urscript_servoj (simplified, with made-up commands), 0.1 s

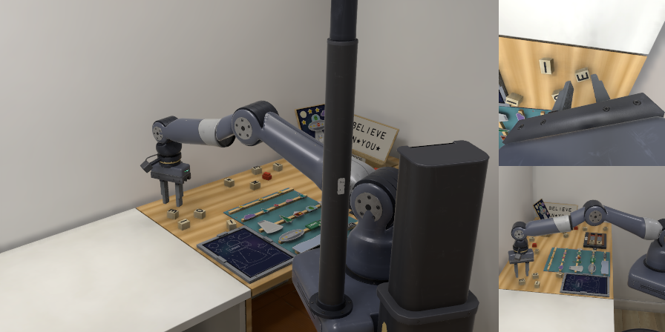R joints -38 79 21 0 80 77, 595 417 56, -1 0 -100, 64 77 0, 37. Torso joints 516. Base. Camera -1013 522 844, 90 -19 -39, -21 -98 -1
servoj([-0.6586, 1.3830, 0.3627, 0.0069, 1.3982, 1.3466])
rq_move(169)
set_torso([0.516])
set_base([0.000, 0.000, 0.0000])

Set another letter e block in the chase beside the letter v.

servoj([-0.6579, 1.3853, 0.3613, 0.0070, 1.3959, 1.3463])
set_base([0.000, 0.000, -0.0001])
